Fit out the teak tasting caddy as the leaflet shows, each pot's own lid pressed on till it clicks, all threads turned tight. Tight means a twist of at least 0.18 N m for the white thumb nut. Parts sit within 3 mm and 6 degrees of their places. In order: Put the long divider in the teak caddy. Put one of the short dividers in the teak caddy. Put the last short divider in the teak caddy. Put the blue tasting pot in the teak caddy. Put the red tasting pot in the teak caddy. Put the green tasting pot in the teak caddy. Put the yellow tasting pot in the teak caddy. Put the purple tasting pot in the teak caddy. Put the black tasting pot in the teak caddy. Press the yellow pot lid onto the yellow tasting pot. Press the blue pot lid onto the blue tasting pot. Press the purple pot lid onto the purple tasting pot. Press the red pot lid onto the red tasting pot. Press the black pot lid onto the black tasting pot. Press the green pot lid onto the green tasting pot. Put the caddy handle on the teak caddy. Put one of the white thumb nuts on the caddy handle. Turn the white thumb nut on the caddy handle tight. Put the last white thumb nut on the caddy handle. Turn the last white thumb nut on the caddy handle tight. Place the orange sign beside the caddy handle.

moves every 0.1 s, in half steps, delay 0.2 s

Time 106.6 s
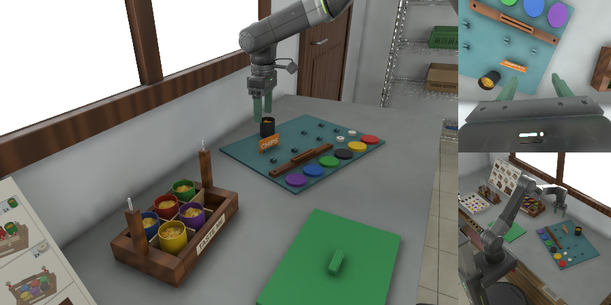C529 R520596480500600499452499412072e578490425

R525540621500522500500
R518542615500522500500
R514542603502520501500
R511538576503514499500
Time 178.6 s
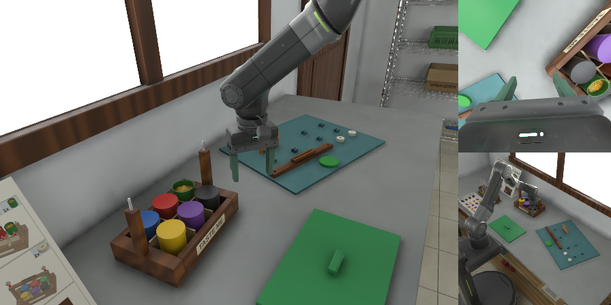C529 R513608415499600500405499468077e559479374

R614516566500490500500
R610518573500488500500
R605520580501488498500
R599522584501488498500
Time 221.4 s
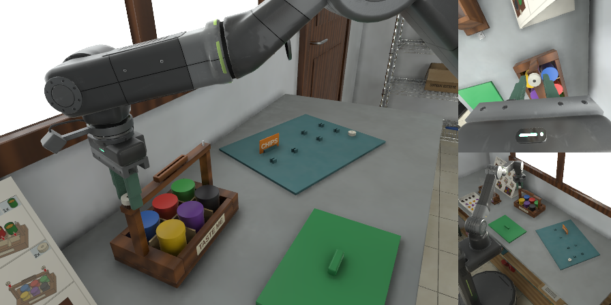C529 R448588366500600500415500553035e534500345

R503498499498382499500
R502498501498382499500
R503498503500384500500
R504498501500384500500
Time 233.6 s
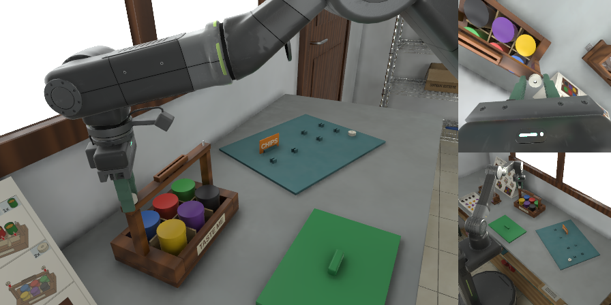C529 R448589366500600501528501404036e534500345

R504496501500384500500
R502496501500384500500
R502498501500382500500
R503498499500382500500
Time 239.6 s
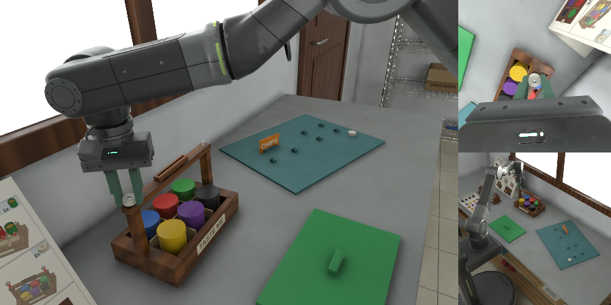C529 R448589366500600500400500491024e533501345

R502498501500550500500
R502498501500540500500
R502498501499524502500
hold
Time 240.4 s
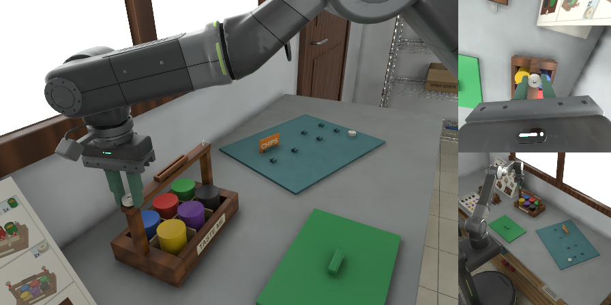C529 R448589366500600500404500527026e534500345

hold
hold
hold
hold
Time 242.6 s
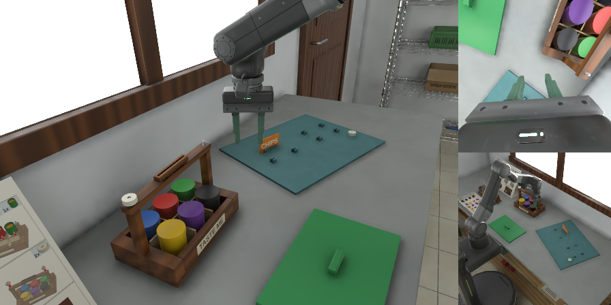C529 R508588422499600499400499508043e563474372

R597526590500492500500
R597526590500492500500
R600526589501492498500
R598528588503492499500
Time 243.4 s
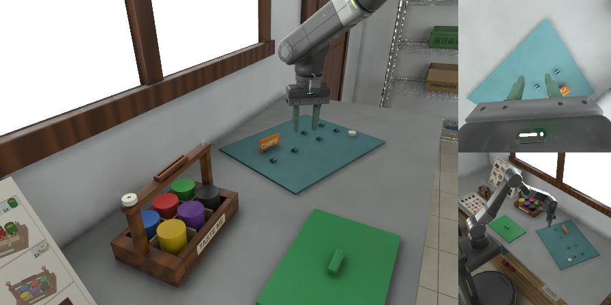C529 R553601464499600499400499495043e580480401

R596532587502492501500
R597534586500492500500
R597534586501492498500
R595536585503490499500
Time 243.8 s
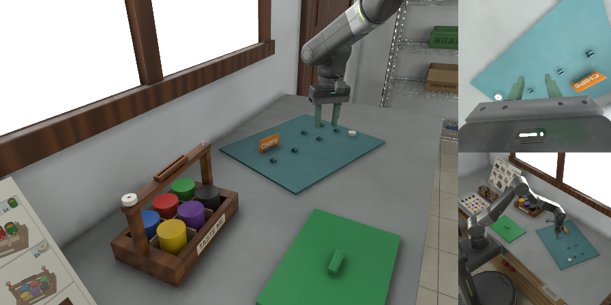C529 R571608481499600500401499489043e587486412

R593538584502490501500
R588540580500492500500
R580542573501492498500
R560538553503494499500
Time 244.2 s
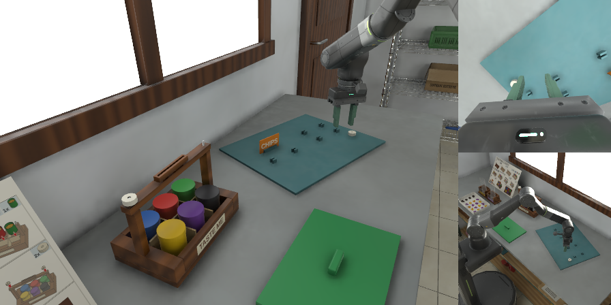C529 R592616500499600499402499482043e597498426

R538530531
R517516512502498501500
hold
R500498500
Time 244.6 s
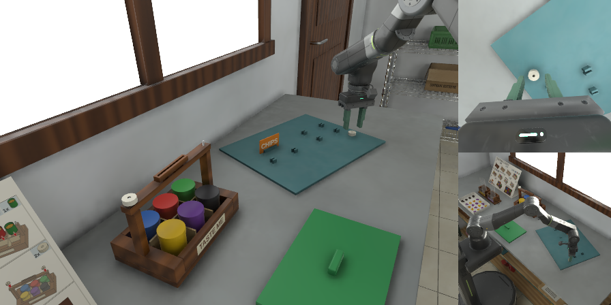C529 R603625511500600499402500478043e604512436

hold
hold
R501506498
R501516498
R501524498
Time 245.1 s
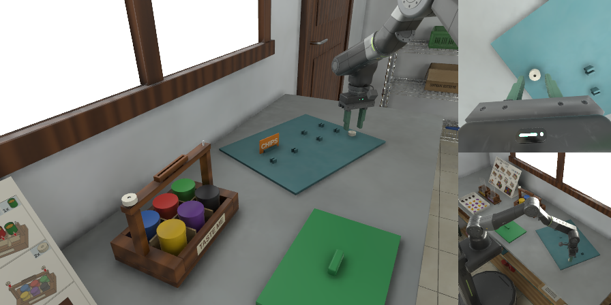C529 R603625511500600500402500478043e604512436

R501524498
R501518496
R501508496
R501502498
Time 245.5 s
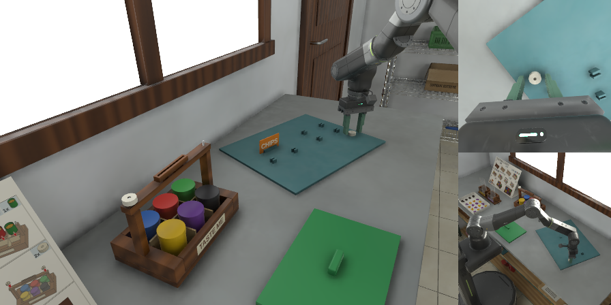C529 R603630511500600500402500478043e604515437

hold
R501498498500500500460
R501498496500500500460
R501498496500500500460
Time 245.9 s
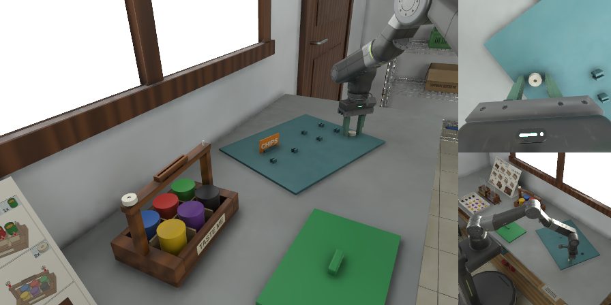C529 R603631511500600500402500478043e604516437

R501498498500500500463
hold
hold
hold
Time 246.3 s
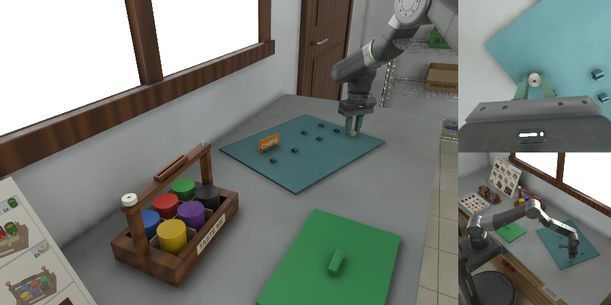C529 R603631511500600500402500478024e604516437

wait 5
R498496495
hold
hold
hold
R494480492
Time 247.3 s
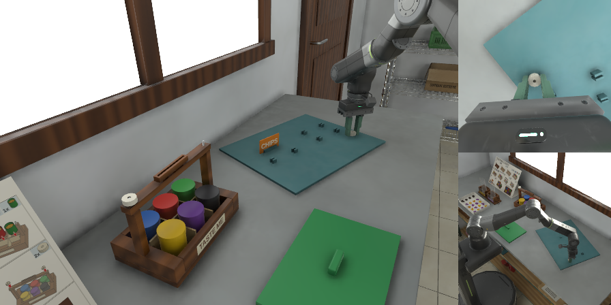C529 R603631511500600500402500478024e603516437

R483462483500492500500
R460446469502468501500
R438444454500444500500
R419442441500430500500
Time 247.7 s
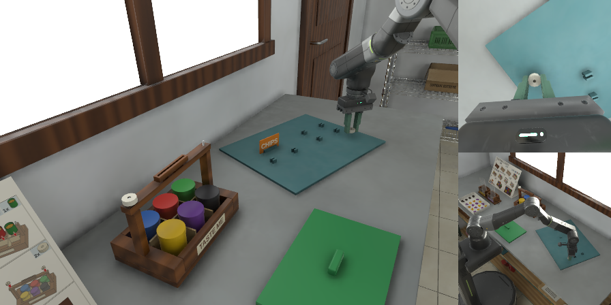C529 R600626509500600500404500473024e603512436

R409444434500424500500
R406446430500424500500
R406450430500424500500
R404454430500426500500
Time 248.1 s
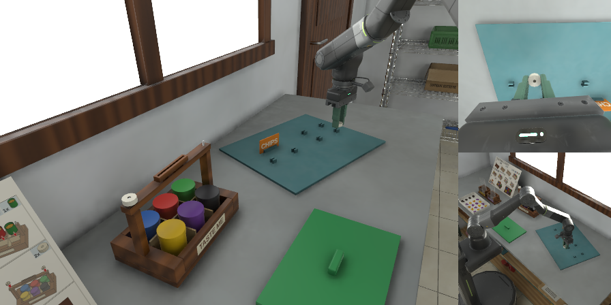C529 R580613494500600500436500423024e592496423

R402456429498426499500
R403456427498426499500
R402458429499428502500
R403458427499428502500
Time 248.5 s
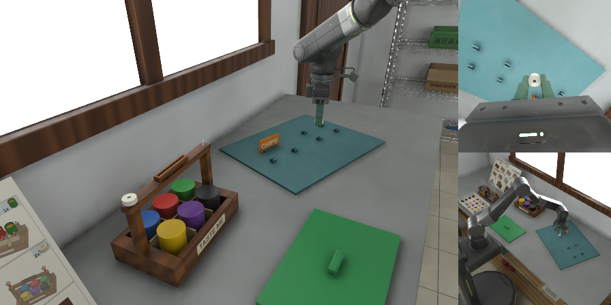C529 R558603479501600500487500401024e582487410

R401460426500428500500
R400462428500428500500
R400464428500426500500
R403464427499426502500
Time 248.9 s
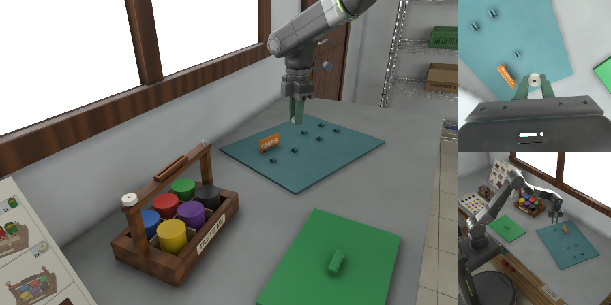C529 R540596466500600500534500406024e576483401

R401464426499426502500
R400466428500426500500
R400468428500426500500
R400470428500424500500
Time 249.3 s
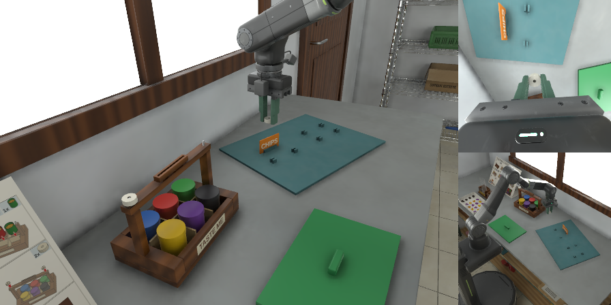C529 R518588451500600500579500438024e568480390

R399472426499422502500
R401476426499420502500
R404480430500420500500
R417486441500426500500
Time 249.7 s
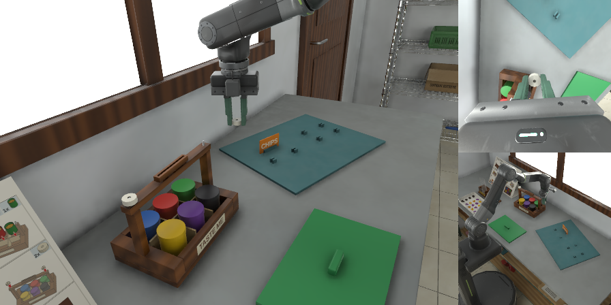C529 R496582435500600500600500492024e559482380

R436496454497438501500
R459510471499462502500
R479520482500484500500
R493514491
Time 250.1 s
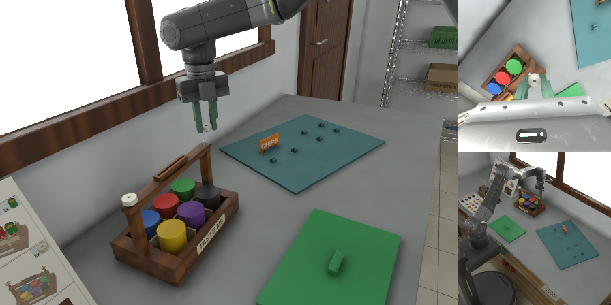C529 R478581423500600500590500543024e549488373

hold
hold
hold
hold
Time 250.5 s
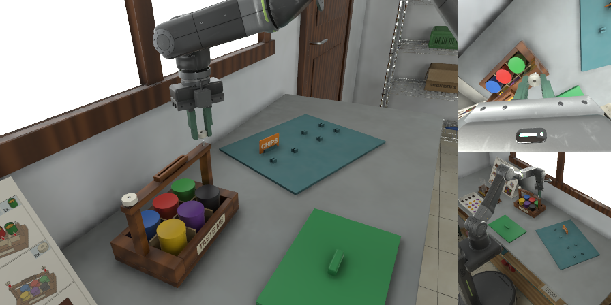C529 R477583421501600500590499545024e548489373

hold
R504498501
R503500503
hold
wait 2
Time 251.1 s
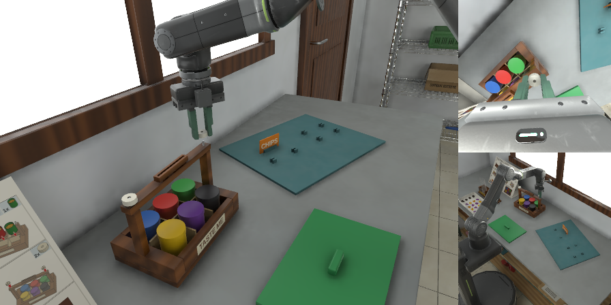C529 R477584422501600500590499544024e548490373

hold
R503502499
R504506499499498502500
R504508499499484502500
R503506499500470500500
R503508499500464500500
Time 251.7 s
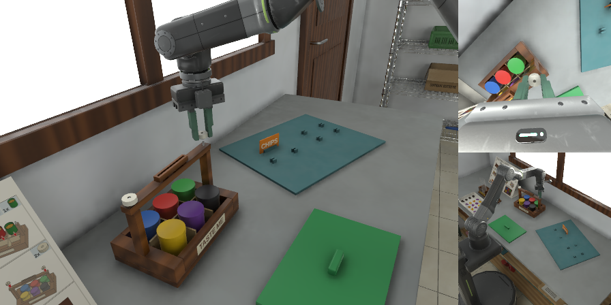C529 R477584422500600500589500545024e548490374

R503506499500464500500
R503506499500464500500
R503508499500468500500
R502510501502494501500
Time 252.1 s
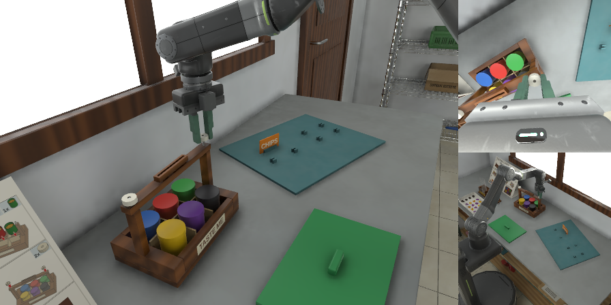C529 R478586422500600500573500568024e548490374

R502506501502520501500
R502502501500520500500
R502500501500508500500
hold
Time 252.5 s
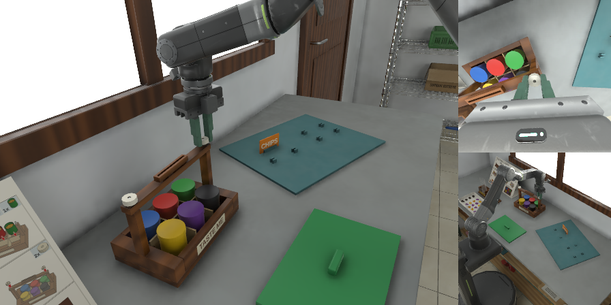C529 R478588422500600500572500570024e547490374

hold
R502500501500548500500
R503498499500596500500
R503498499500614500500
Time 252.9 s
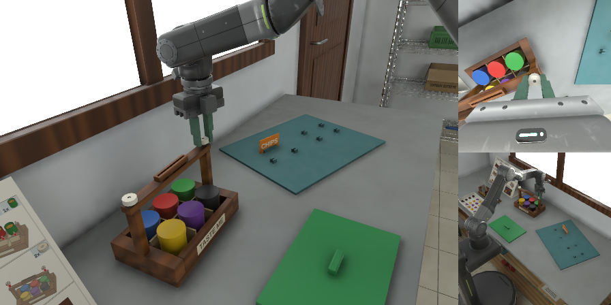C529 R478588422500600500576500564024e547491374

R503498499500614500500
R503498499500614500500
R503498499500614500500
R503498499500616500500
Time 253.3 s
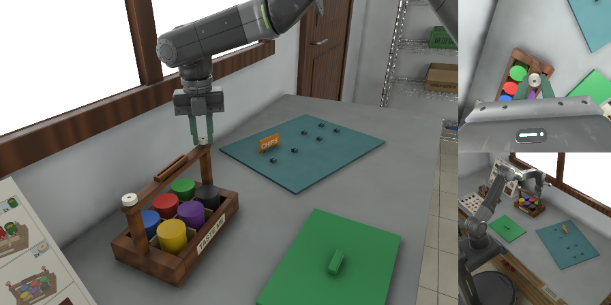C529 R477588422500600500600500497024e547491374

R504498499500616500500
R504498499500614500500
R504498499500614500500
R504498499500614500500
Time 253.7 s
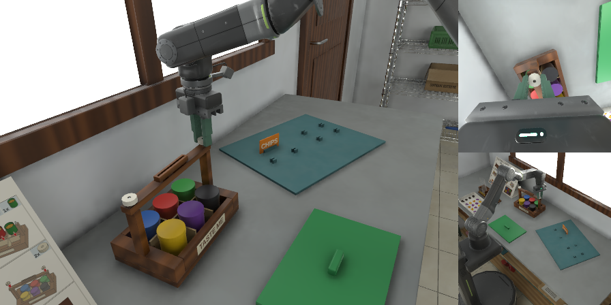C529 R477588422500600500554500416024e547490374

R505498498500614500500
R503498497500616500500
R503498497500616500500
R501498498500614500500
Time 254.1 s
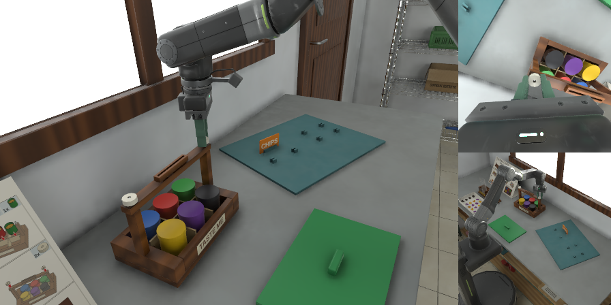C529 R477588422500600500483500401024e547490374

R501498498500614500500
R501498498500614500500
R501498496500614500500
R501498496500614500500
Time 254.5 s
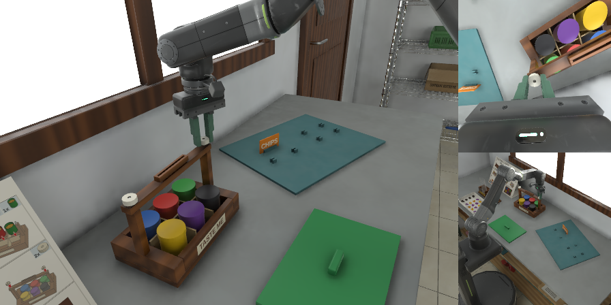C529 R478588422500600500409500458024e547490374

R501498496500614500500
R501498498500616500500
R499498497500616500500
R499498497500614500500
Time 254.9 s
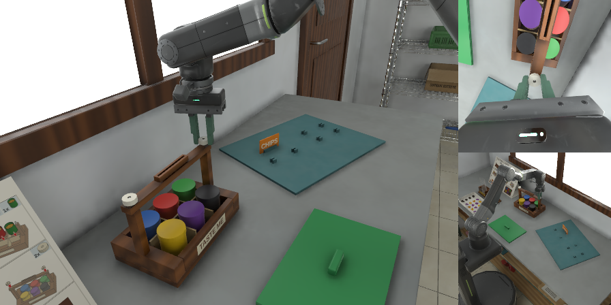C529 R478588422500600500409500541024e547490374

R499498497499614502511
R499498497499614502500
R499498497500598500500
R501500498500518500500
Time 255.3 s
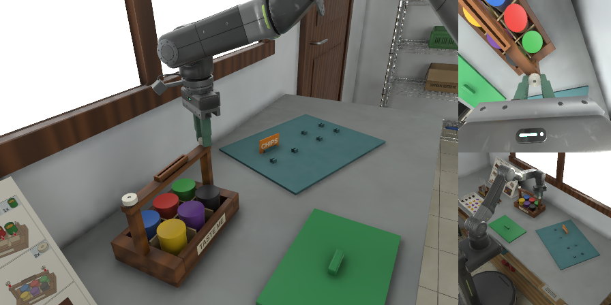C529 R478588422500600500461500592024e547490374

R503498499500432500500
R503498499500392500500
R502498501500384500500
R502498501500382500500
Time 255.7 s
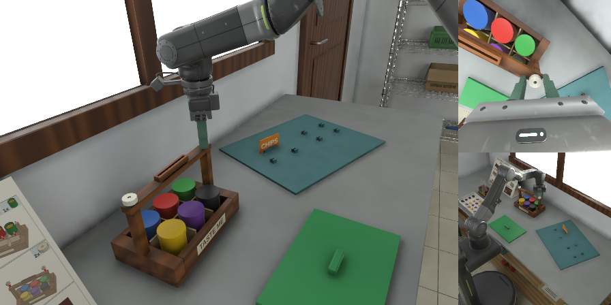C529 R478588422500600500466500594035e547491374

R502498501499382502500
R503498499500382500500
R503498499500384500500
R501498498500384500500
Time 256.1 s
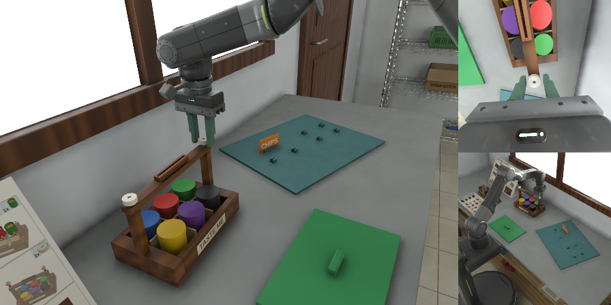C529 R478588422500600500410500544035e547491374

R502498501500382500500
R503498499500382500500
R503498499500382500500
R503498499500382500500
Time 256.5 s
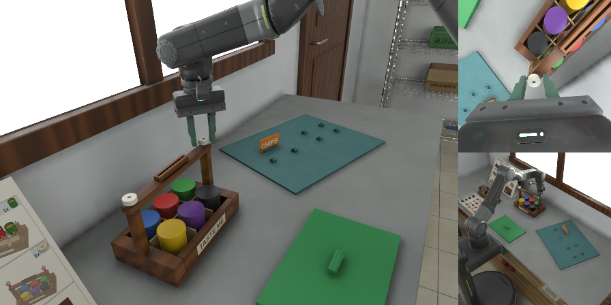C529 R478588422500600500414500449035e547490374

R502498501500384500500
R502498501500384500500
R503500499500382500500
R503500499500382500500
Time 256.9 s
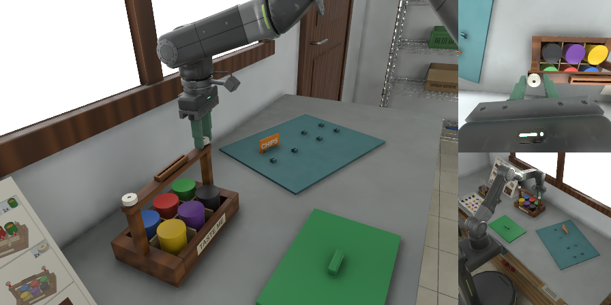C529 R478588422500600500483500401035e547490374

R503498499500384500500
R502498501500384500500
R502498501500382500500
R503498499500382500500
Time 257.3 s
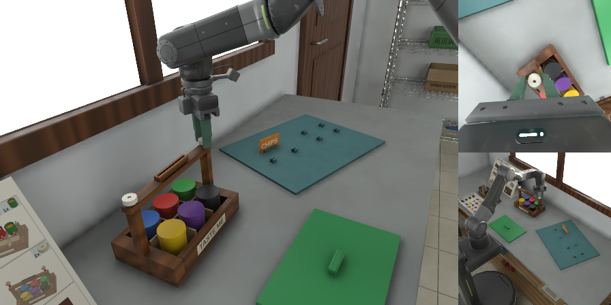C529 R478588422500600500565500424035e547491374

R503498499500382500500
R503498499500382500500
R501498498499384502465
R501498498499384502500
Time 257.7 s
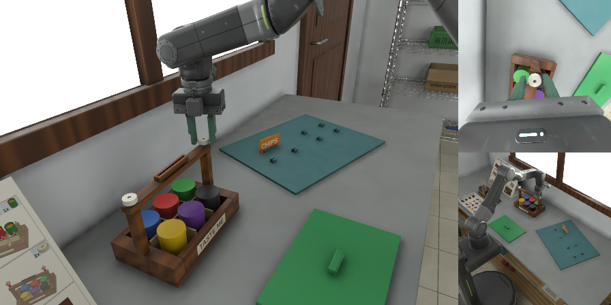C529 R478588422500600500600500502035e547491374

R502498501500398500500
R502498501500480500500
R501498498500568500500
R501498498502610501500
